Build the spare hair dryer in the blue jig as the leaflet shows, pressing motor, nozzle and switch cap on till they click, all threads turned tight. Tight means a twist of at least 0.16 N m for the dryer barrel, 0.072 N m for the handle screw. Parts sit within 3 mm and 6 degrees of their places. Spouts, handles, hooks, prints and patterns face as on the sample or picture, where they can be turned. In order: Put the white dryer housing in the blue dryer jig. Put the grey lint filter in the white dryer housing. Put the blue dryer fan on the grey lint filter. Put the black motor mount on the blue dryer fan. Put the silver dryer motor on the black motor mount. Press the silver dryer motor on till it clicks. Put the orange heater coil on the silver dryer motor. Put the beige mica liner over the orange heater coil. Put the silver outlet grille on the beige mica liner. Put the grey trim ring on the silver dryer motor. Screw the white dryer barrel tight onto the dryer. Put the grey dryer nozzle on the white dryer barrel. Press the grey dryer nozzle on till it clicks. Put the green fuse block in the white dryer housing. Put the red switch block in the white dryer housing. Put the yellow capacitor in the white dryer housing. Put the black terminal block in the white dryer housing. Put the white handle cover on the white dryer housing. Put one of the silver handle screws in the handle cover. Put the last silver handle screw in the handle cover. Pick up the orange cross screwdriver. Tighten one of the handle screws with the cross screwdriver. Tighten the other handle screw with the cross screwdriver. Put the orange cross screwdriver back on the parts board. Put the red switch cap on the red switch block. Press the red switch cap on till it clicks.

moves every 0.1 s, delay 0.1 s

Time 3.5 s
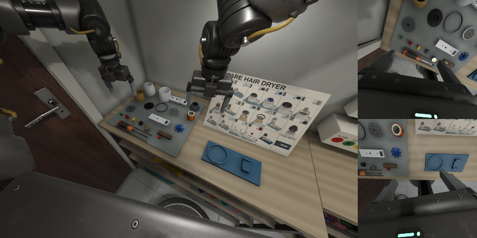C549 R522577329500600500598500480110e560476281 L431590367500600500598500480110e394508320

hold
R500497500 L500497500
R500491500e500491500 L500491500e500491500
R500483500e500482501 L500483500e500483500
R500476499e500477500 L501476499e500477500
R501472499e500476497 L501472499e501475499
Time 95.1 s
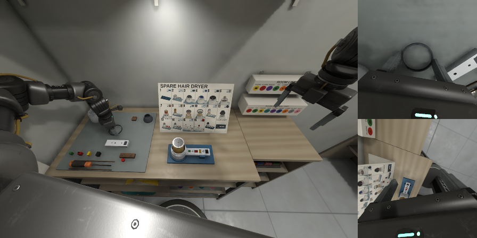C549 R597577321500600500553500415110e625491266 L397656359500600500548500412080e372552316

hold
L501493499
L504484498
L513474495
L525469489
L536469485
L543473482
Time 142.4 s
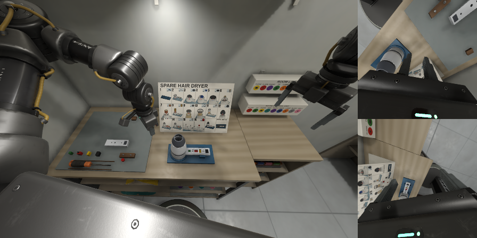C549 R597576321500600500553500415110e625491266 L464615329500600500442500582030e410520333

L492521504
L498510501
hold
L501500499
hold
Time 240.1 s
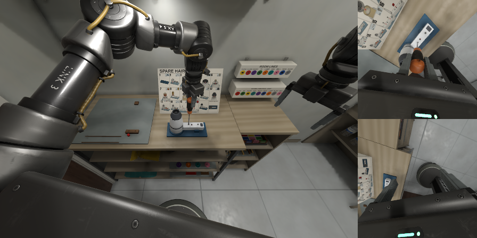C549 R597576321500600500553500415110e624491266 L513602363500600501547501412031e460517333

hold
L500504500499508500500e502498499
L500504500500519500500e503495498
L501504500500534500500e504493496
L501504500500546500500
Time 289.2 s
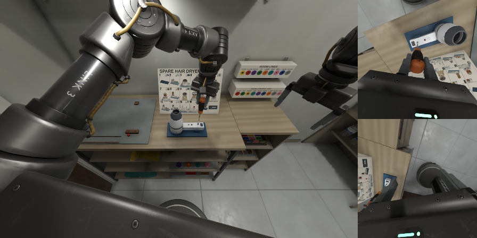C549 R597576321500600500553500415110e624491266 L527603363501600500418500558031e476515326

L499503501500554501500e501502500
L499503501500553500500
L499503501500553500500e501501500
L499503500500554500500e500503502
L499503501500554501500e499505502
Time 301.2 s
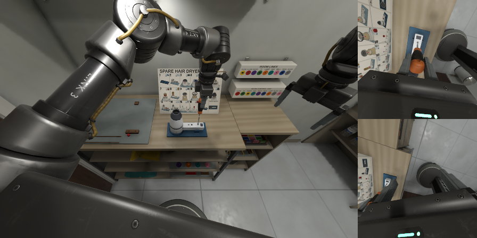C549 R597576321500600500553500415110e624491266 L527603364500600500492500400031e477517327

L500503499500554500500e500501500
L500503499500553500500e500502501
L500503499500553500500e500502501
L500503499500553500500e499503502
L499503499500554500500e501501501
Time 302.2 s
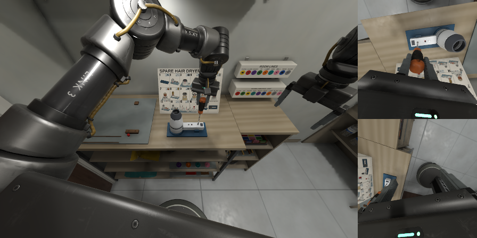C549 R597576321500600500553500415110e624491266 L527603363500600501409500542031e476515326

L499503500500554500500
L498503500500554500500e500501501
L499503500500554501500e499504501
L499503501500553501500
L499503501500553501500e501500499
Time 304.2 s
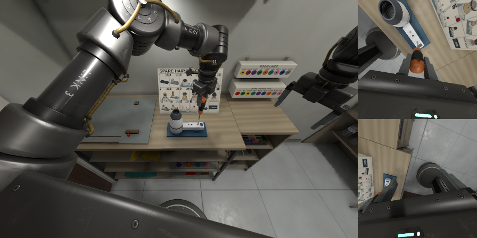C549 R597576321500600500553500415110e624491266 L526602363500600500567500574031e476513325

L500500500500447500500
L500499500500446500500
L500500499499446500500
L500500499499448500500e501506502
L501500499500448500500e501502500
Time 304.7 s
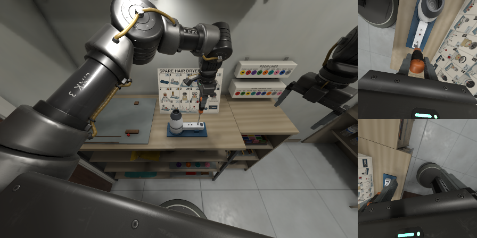C549 R597576321500600500553500415110e624491265 L526602363500600500478500598031e475519328

L501499500500447500500e501499499
L500500500500447500500e501500500
L500499500500447500500e501500500
L500500499500446500500e501500500
L500500500500448500500e501499499
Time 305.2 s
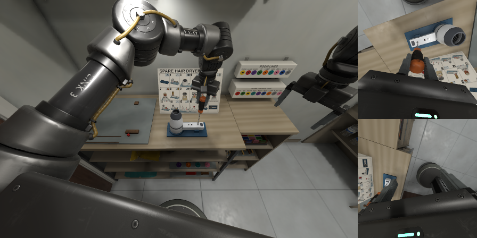C549 R597576321500600500553500415110e624491265 L527602363500600500408500538031e475520328

L501499500500447500500e502499499
L500499500500447500500e502500500
L500500500500447500500e501501500
L500500501500447500500e502500499
L500500501500447500500e501499499
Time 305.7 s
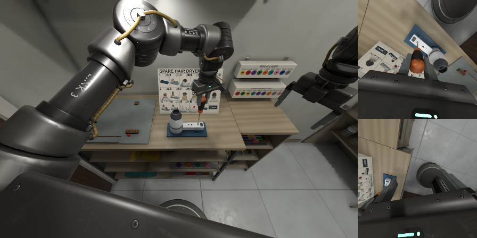C549 R597576321500600500553500415110e624491266 L527602363500600500415500447031e476520328

L499499500500447500500e500500500
L499500500499447500500e499500500
L499499500499446500500e500500500
L499499501500447500500e500499500
L499500500500452500500
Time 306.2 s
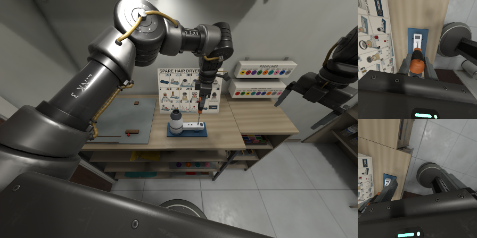C549 R597576321500600500553500415110e624491265 L527602363500600500496500400031e476520328

L499500500500458500500e499499500
L500500500500474500500
hold
hold
L500499500500500500500
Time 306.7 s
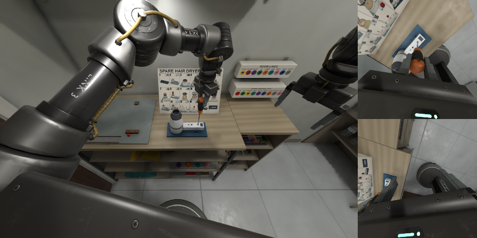C549 R597576321500600500553500415110e624491265 L527602363500600500552500414031e476520328

L499500500
L499504500
L500507499500501500500
L500505499500508500500
L500503500500518500500
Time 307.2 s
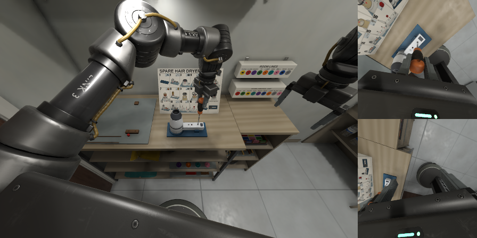C549 R597576321500600500553500415110e624491266 L527603363500600500550500414031e476521329

L500503500500534500500
L501503500500546500500e501490495
L501503500500552500500
L501503499500554500500
L501503499500554500500e501499499
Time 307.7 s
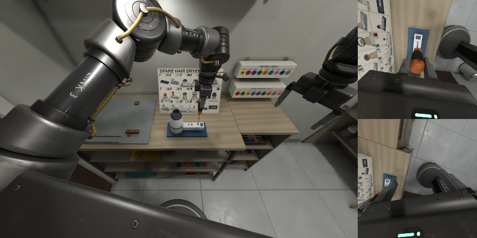C549 R597576321500600500553500415110e624491266 L527603364500600500482500402031e477517327

L500503499500554500500e501502501
L500503499500554500500e500502501
L500503499500554500500e499501501
L500503499500554500500e500502501
L499503499500554500500e500502502
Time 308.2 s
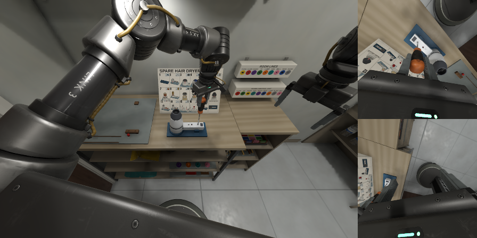C549 R597576321500600500553500415110e624491266 L527603363500600501409500458031e477516326

L499503499500554500500e499502502
L499503499499554500500
L499503500499554501500e501501499
L499503499500554501500e501502500
L499503499500553501500e500503501
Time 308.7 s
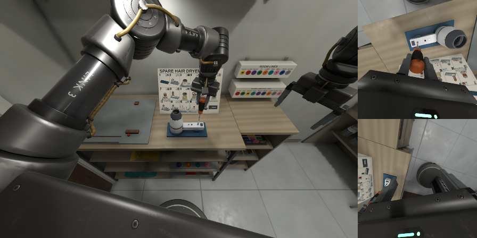C549 R597576321500600500553500415110e624491266 L527603363500600500414500550031e476515326

L499503500500553500500e500502501
L498503500500554500500e501501501
L499503500500555500500e501500500
L499503500500555501500e501502500
L499503501500554501500e501502500
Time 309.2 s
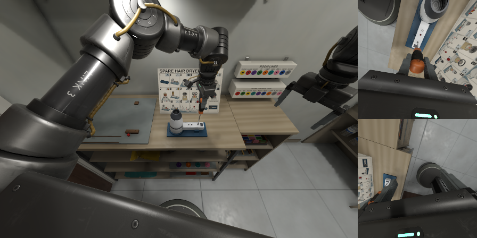C549 R597576321500600500553500415110e624491266 L527603363501600500491500600031e476515326

L499503501500553501500e500503501
L499503501500553500500
L499503501500551500500e501501500
L499503501500547500500
L500503500500529501500
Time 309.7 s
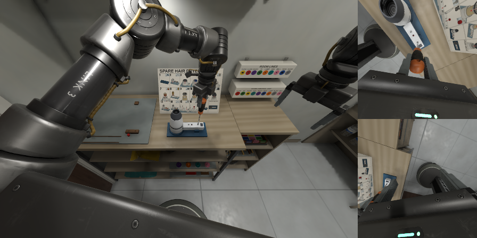C549 R597576321500600500553500415110e624491266 L526603363501600500575500566031e476515326

L500503500500512501500
hold
hold
L499499500
L499496500500499500500
L500495500500490500500
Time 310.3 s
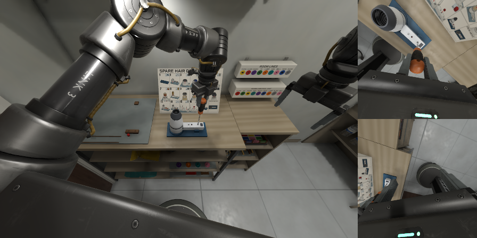C549 R597576321500600500553500415110e624491266 L526603363500600500585500552031e476514326

L500496499501480501500
L500498498500465501500
L500499499500454500500
L500500500500448499500
L500500500500448500500
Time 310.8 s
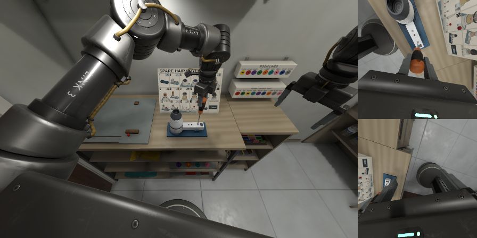C549 R597576321500600500553500415110e624491266 L526602363500600500552500585031e476516327

L500500500500447500500
L500500499500448500500e499506503
L500500499500447500500e500501501
L501499499500447500500e501498499
L501499500500447500500e501499499
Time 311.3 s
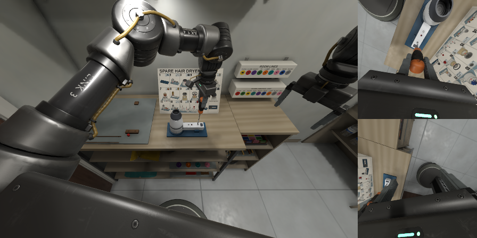C549 R597576321500600500553500415110e624491265 L526602363500600500461500592031e475520329

L500499500500448500500e501499499
L500500500500447500500e501499499
L501500500500447500500e501500499
L500500500500447500500e501500500
L500500500500447500500e501501500
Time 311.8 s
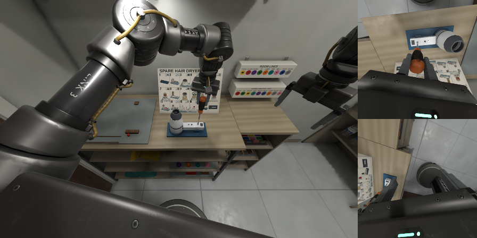C549 R597576321500600500553500415110e624491265 L527602363500600500402500520031e476519328

L500500500500447500500e501501500
L500500500500448500500e500501500
L500499501500447500500e501499499
L499499501500447500500e500500500
L499499500500447500500e500500500
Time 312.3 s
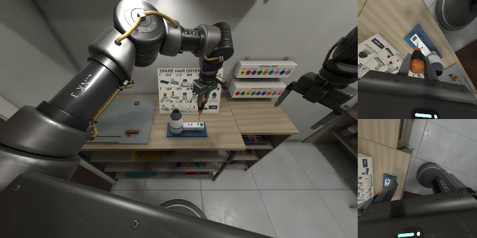C549 R597576321500600500553500415110e624491265 L527602363500600500427500432031e476520328

L499500500499447500500e500500500
L500500500500447500500e500499499
L500499501500447500500
L499499500500451500500e499501501
L499500500500458500500
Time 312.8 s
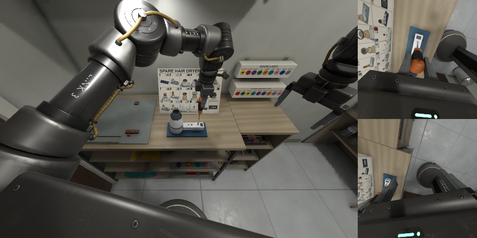C549 R597576321500600500553500415110e624491265 L527602363500600500514500401031e476521328

L499500500500474500500
hold
hold
L500499499500500500500
hold
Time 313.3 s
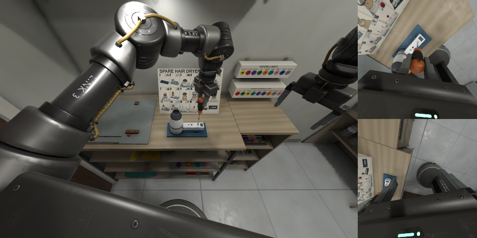C549 R597576321500600500553500415110e624491265 L527602363500600500552500414031e476522329

hold
L499504500
L499508500500501500500
L499507500500508500500
L500503500500518500500e500495498
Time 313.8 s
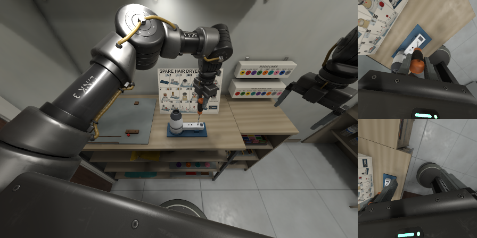C549 R597576321500600500553500415110e624491266 L526604363500600500551500414031e476523329

L500503500500534500500
L501503500500546500500
L501503500500553500500
L501503500500554500500
L501503499500553500500
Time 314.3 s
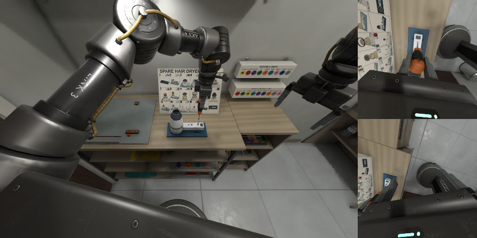C549 R597576321500600500553500415110e624491266 L527604364500600500482500402031e476518328

L501503499500554500500e502498498
L501503499500554500500e501502500
L500503499500554500500e500502501
L500503499500554500500e500501501
L500503499500553500500e500502501
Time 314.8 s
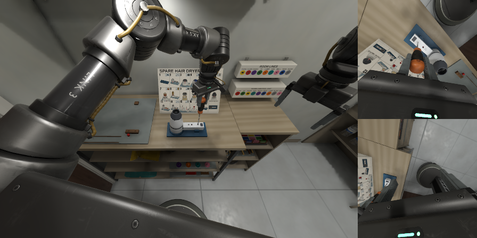C549 R597576321500600500553500415110e624491266 L527603363500600501409500458031e477516326

L500503499499554500500e501501500
L500503499499554500500e501501500
L500503499500554500500e501501501
L500500500500493500500e500500500
hold
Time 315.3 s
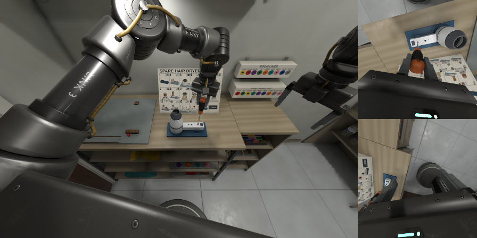C549 R597576321500600500553500415110e624491266 L527604363500600501410500543031e476516326

hold
L500500500500500500500
hold
L500500500500501500500
L500501500500506500500
L500503500500511500500
L500503500500514500500e500504502
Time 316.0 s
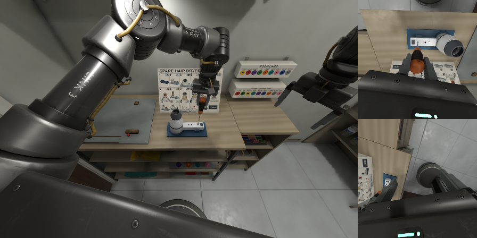C549 R597576321500600500553500415110e624491266 L527603363500600500402500520031e477515326

L500503500500515500500
L500503500500510500500
hold
hold
L500503500500496500500
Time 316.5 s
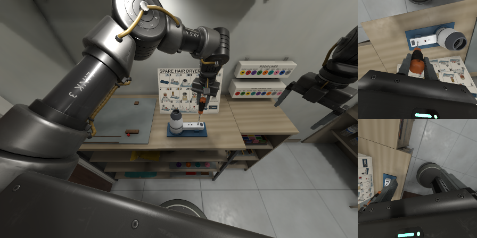C549 R597576321500600500553500415110e624491266 L527604363500600501407500537031e477516326

L500503500500492500500
L500503501500493500500
hold
hold
L500503500
